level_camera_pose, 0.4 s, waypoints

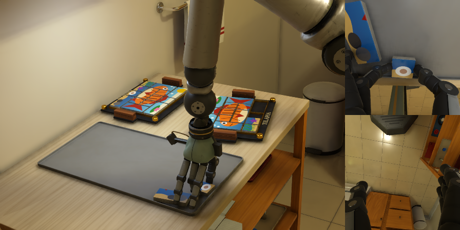R 606 575 1314, 0 100 0, -96 0 29, 126, tips 0 -75 145, 23 74 147, 0 74 147, -23 74 147. L 35 759 1109, 0 100 -1, 56 1 83, 36, tips 0 29 145, 23 -89 139, 0 -25 146, -23 -90 140. Base. Camera 1632, -3 45 89, 100 6 0
R651644579500600500404500529126t500500500i500500500m500500500r500500500 L509690527500600499556501583036t500500500i500500500m500500500r500500500 B500500500

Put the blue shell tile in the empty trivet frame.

L510682529500600499556501583021t500492499i500511506m500512497r500504502
